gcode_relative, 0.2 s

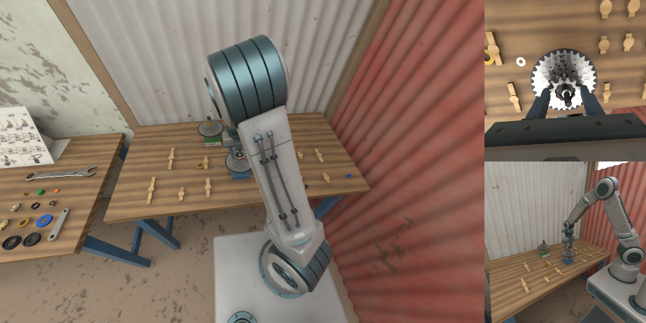R 490 95 148, 1 -8 -100, 1 -100 8, 51. Base. Head -7 52. Camera -2 141 732, 61 -7 -79, -12 -99 0

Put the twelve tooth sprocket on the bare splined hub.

G91 G1 X-1.3 Y0.8 Z-2.7 A-0.5 B0.1 C0.5 S38.5
